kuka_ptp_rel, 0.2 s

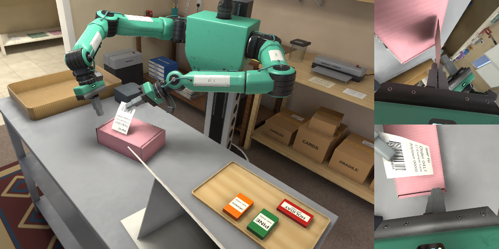R joints 102 29 -109 62 -57 74 -63, 749 -185 960, 0 34 -94, 100 -1 -1, 0. L joints 92 24 -97 96 61 -28 -19, 680 -95 986, 49 -71 -51, 71 -2 70, 0. Torso joints 565. Base. Camera 1412 532 1528, -75 -38 -55, -49 87 6

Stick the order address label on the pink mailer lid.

L: PTP_REL {A1 -1.43, A2 0.16, A3 0.27, A4 0.55, A5 -2.37, A6 -0.13, A7 1.17}
L: GRIP(0.3)
